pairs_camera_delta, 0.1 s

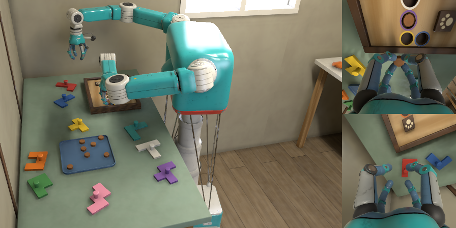R -491 -308 1901, -5 83 55, -75 33 -58, 43, tips 0 -28 123, 28 0 123, 0 28 123, -28 0 123. L -301 -61 1733, -7 83 55, 45 -46 76, 18, tips 0 16 122, 16 0 122, 0 -16 123, -16 0 122. Base. Camera 993, 6 -83 -55

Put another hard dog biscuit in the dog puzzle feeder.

R: position x=+0 y=+0 z=+0 grip=+1 thumb thumb_x=+0 thumb_y=+0 thumb_z=+0 index index_x=+0 index_y=+0 index_z=+0 middle middle_x=+0 middle_y=+0 middle_z=+0 ring ring_x=+0 ring_y=+0 ring_z=+0 | L: position x=+5 y=-11 z=+37 rotation rx=-0.2 ry=+0.9 rz=+0.4 grip=-15 thumb thumb_x=+0 thumb_y=-13 thumb_z=-6 index index_x=-17 index_y=+0 index_z=-9 middle middle_x=+0 middle_y=+19 middle_z=-10 ring ring_x=+17 ring_y=+0 ring_z=-9 | base forward=+0 left=+0 turn_left=+0.0
